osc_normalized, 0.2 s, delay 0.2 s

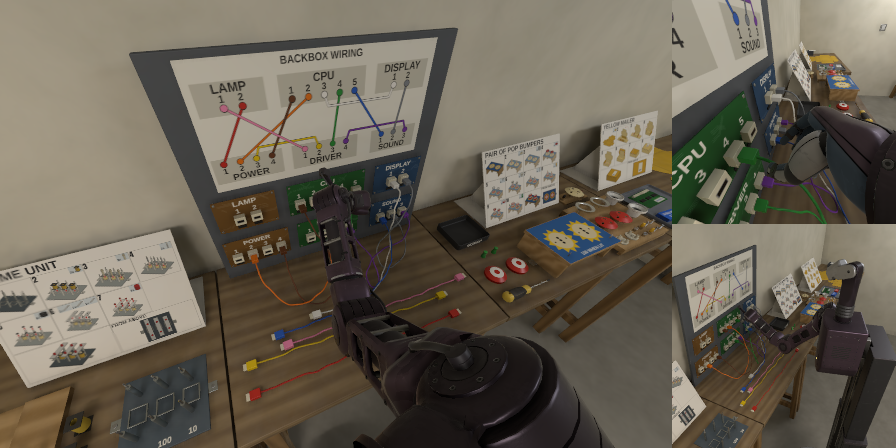R 560 -490 1134, 62 -29 -73, -43 -90 -1, 17, tips 12 18 104, 13 60 105, 6 36 62, -8 34 55, -18 33 50. Base. Head -40 43. Camera 115 -56 1628, 56 -47 -68, -64 -77 0

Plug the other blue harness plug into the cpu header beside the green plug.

[-0.146, 0.039, 0.013, -0.008, -0.008, 0.193, 0.57, 0.000, 0.000, 0.000, 0.000, 0.000, 0.000, 0.000, 0.000, 0.000, 0.000, 0.000, 0.000, 0.000, 0.000, 0.000, 0.000, 0.000, 0.000, 0.000, 0.000]
